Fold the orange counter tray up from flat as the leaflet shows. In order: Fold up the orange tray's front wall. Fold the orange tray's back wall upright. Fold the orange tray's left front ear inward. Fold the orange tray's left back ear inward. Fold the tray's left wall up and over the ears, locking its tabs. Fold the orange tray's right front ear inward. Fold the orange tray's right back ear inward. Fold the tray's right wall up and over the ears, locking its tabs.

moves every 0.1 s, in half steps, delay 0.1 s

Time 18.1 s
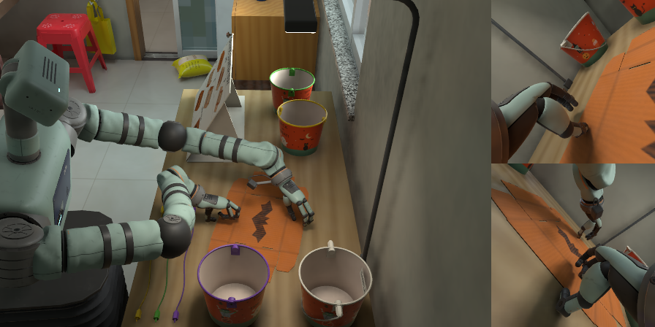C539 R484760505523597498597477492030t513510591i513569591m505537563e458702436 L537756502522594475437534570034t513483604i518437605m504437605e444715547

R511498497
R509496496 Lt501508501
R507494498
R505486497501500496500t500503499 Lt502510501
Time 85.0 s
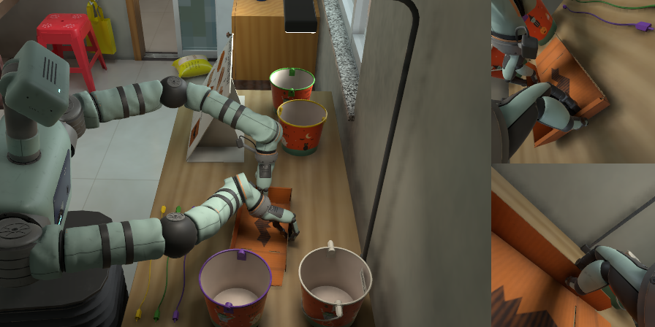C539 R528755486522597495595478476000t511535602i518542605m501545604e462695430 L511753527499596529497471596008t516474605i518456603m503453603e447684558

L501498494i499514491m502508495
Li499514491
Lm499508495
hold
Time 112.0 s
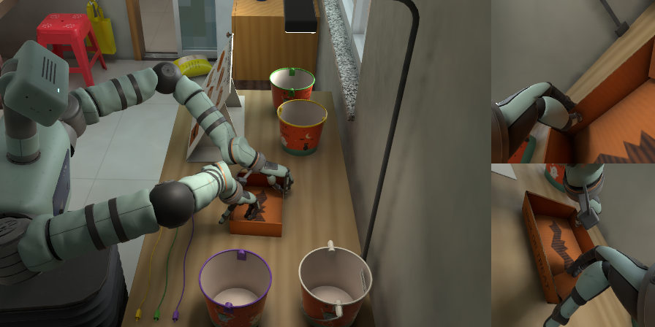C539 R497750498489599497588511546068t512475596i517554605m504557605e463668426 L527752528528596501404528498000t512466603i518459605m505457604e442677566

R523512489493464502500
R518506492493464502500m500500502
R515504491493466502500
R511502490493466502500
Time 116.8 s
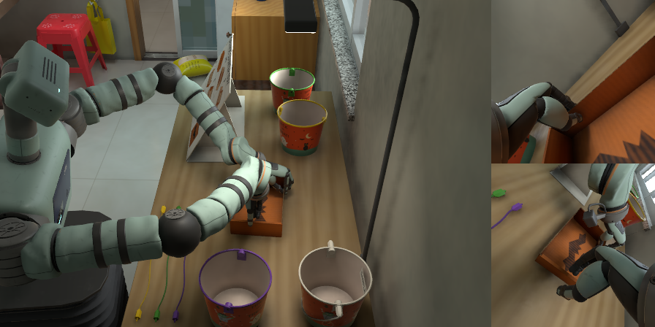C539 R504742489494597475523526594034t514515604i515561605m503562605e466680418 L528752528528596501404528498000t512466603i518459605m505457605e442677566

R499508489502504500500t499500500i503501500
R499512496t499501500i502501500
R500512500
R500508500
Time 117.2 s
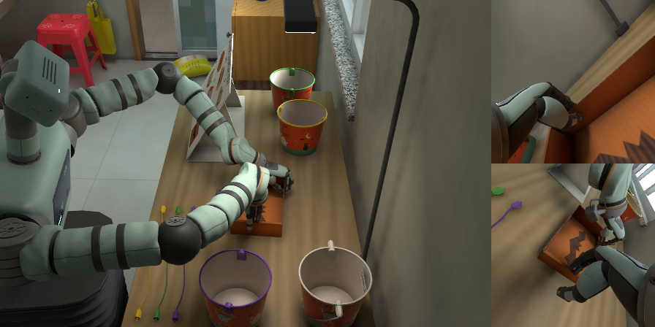C539 R503743487493597477526524594035t513515604i517562605m503563605e466680413 L528752528528596501404528498000t512466603i518459605m505457605e442677566

hold
Ri501503501m500501500
hold
hold
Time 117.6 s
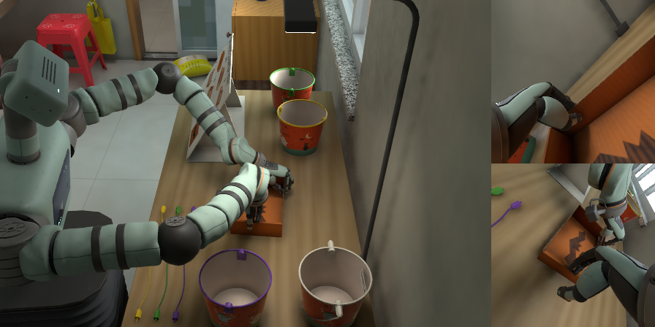C539 R503744487494597477526524594034t513516604i517561605m503563605e466681413 L528752528528596501404528498000t512466603i518459605m505457605e442677566

Ri501504501
R499498498t500496500i501508501m500504500 L498510500t503480491i498515493m499508496
R499472498t500491500i501516500m500510500 L498502500t501495498i500504498m500502499
R496448499500504498500t500485500i501523499m500514500 L498496500t500501500i500499500m500499500
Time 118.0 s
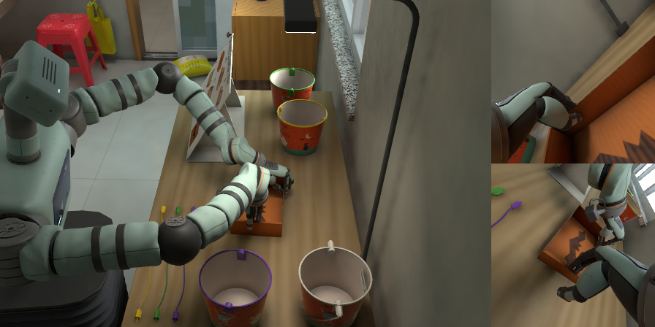C539 R503743487493597477526524594039t513514604i518565606m503565605e466680413 L528752528528596501404528498000t512467603i518459605m504457605e442677566

R490440498508514494500t500483500i500518499m500517500 Lt500501500i500499500m501499500
R483446496515524491500t500482499i499512499m500518500 L496488499t500501500i500498500m501498500
R479456495517528490500i499506499 L496464499t500502500i500498500m501498500
R479466495517530490500 L494438500t500507500i500490500m500493500
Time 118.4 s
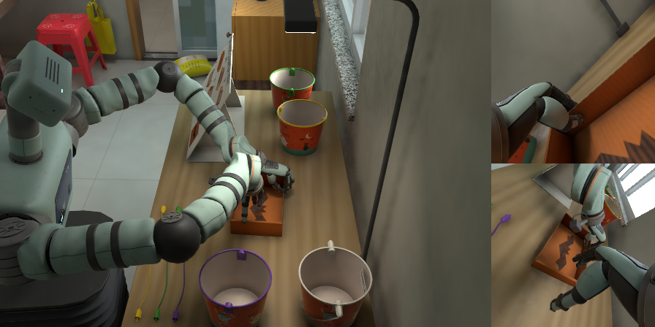C539 R502731487496599485539516591081t512494604i518588605m503586606e466672407 L528750529528596501404528498001t512469604i518456605m505454605e442676567

R478468497517530490500e489454477 L486424505500502500500t500513500i499484500m499488500
R478468497517530488500e488456481 L471420516500506498500t500517501i499481500m499487500
R478470497519530488500 L449430531500510498500t501518501i500481500m499485501
R478472497519530490500e497492489 L432442541499512496500t501518501i500482500m499483501e433462553
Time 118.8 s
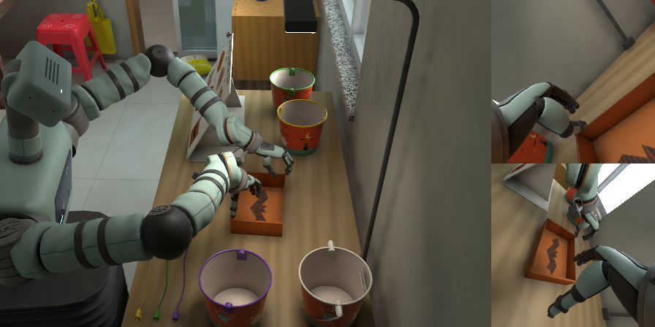C539 R498724487503600499559499580081t513490603i518589604m503590605e463661400 L523734531529596500404529501030t512483604i517439606m505442605e436666571

R482472498515528491500e494482492 L423450543499514496500t500519500i500482500m499481501
R484476496513524491500 L423454543499514496500t500518499i500482500m499479500
R486482497512518493500 L430460540499514498500t500514498m499482499
R490486500509514496500 L442464535500512498500i500492499
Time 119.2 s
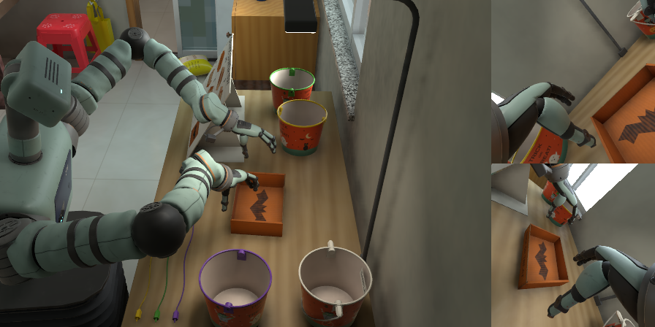C539 R494719487511599508573486567081t513490603i518589604m503590605e461656397 L507723541533594496406533511076t512506605i518417605m504418606e419659584

R494492499 L452472527500510498500i500496499
L465480518500508498500
L482490508
hold
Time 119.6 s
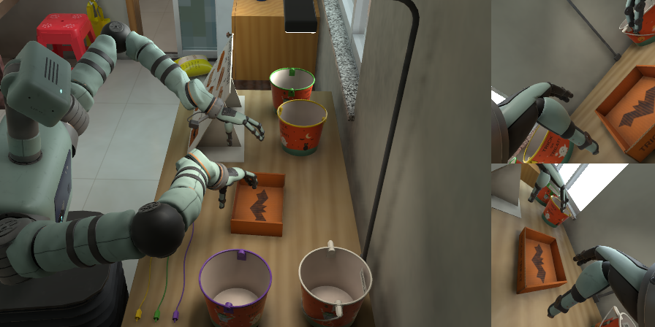C539 R493718487513599511576483563081t513490603i518589604m503590605e461656397 L498718546534594494408535517081t513511603i518411604m503411605e404657590

hold
hold
R497498497
hold
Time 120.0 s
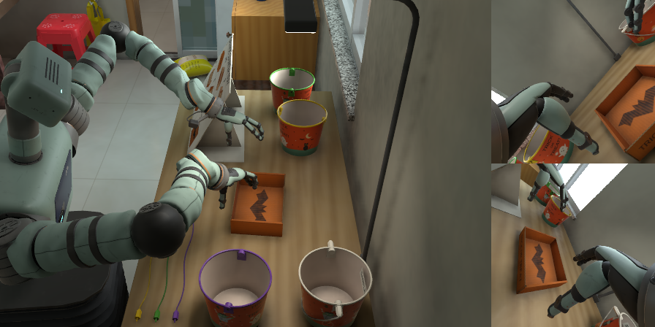C539 R494718487513599511576484563081t513490603i518589604m503590605e461656397 L498718546534594494408534517081t513511603i518411604m503411605e404657590

hold
R499498498
hold
hold
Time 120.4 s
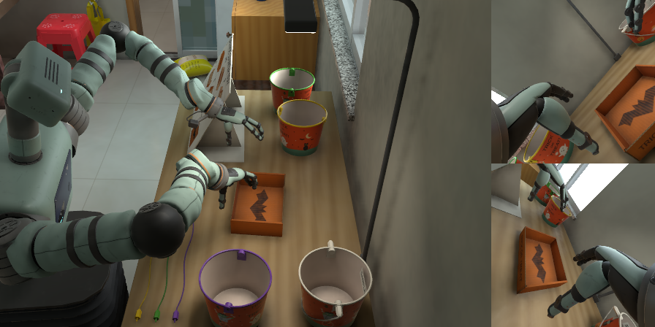C539 R494718487513599511576484563081t513490603i518589604m503590605e461656397 L498718546534594494408534517081t513511603i518411604m503411605e404657590

hold
hold
hold
hold
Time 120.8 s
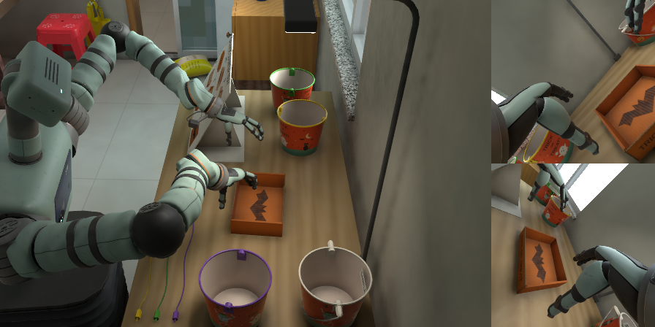C539 R494718487513599511576484563081t513490603i518589604m503590605e461656397 L498718546534594494408534517081t513511603i518411604m503411605e404657590

done
